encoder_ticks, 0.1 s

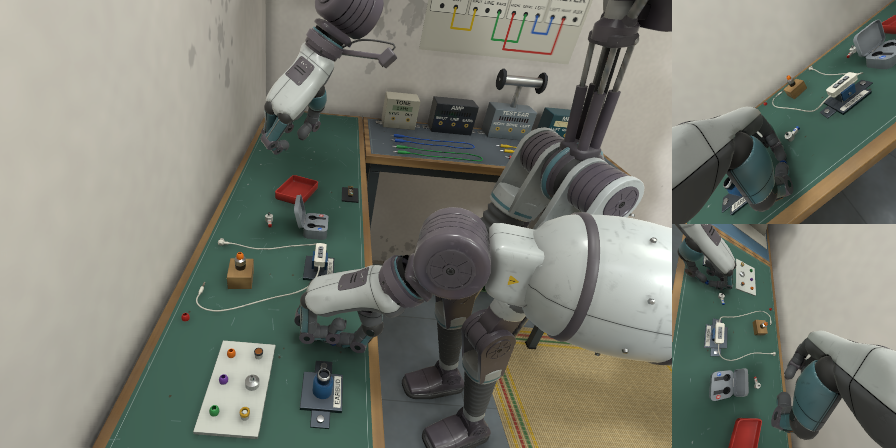R joints 101 31 -116 120 -132 71 -118, 550 -39 184, -1 -39 -92, 83 51 -23, 13, tips 24 35 133, 26 82 135, 8 55 93. L joints 7 48 -23 111 36 -49 10, 534 285 0, 4 -1 -100, -92 39 -4, 0, tips 24 -44 133, 28 -69 135, 9 -53 87. Torso joints 562. Camera 668 675 489, -25 -80 -55, -97 24 9
3199,2402,723,3412,544,2855,705,13,24,35,133,26,82,135,8,55,93,2133,2592,1788,3312,2458,1491,2161,0,24,-44,133,28,-69,135,9,-53,87,562

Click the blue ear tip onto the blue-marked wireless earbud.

3198,2402,723,3411,544,2855,705,13,24,35,133,26,83,135,8,54,92,2133,2592,1788,3313,2459,1490,2162,0,25,-48,131,28,-65,133,9,-53,83,562
